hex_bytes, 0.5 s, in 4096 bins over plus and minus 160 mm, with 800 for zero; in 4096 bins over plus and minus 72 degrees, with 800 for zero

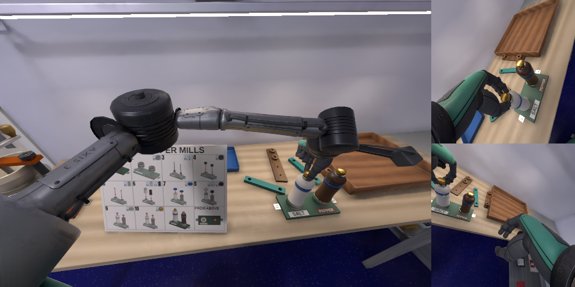R 501 239 113, 0 100 -1, 23 0 97, 28, tips 15 25 125, 24 68 125, 7 68 125, -10 40 66, -22 39 60. L 273 330 285, 0 100 -1, -54 -1 -84, 16, tips 16 -30 124, 24 -61 126, 6 -62 125, -10 -41 58, -21 -40 53. Base. Camera 509, -1 60 80, 100 2 0

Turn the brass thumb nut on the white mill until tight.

800800800800800800B788008008008008008008008008008008008008008008007EB8108077F67F9DE4FBE7FF7E780180080D8018008008008027F87EE7FB7F47F4800800800
